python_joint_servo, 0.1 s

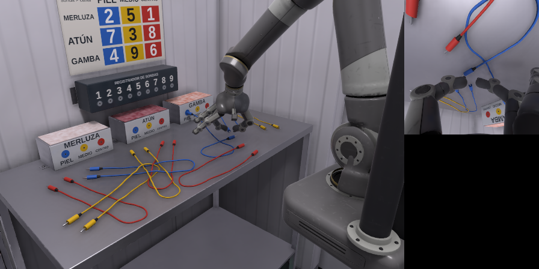R joints 4 9 10 124 -36 37 -34, 559 -12 43, 31 -18 -93, 62 78 6, 16, tips 0 -21 158, 30 123 158, 0 18 160, -30 124 158. Torso joints 682. Base. Camera -266 682 475, 76 -52 -39, -58 -82 -2
arm.servo_j([0.069, 0.165, 0.170, 2.168, -0.634, 0.642, -0.587])
arm.gripper.move(0.016)
arm.move_thumb(0.000, -0.021, 0.158)
arm.move_index(0.030, 0.123, 0.158)
arm.move_middle(0.000, 0.018, 0.160)
arm.move_ring(-0.030, 0.124, 0.158)
torso.move(0.682)
base.move(0.000, 0.000, 0.000)

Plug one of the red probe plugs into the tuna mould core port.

arm.servo_j([0.034, 0.137, 0.197, 2.091, -0.645, 0.773, -0.624])
arm.move_index(0.030, 0.124, 0.157)
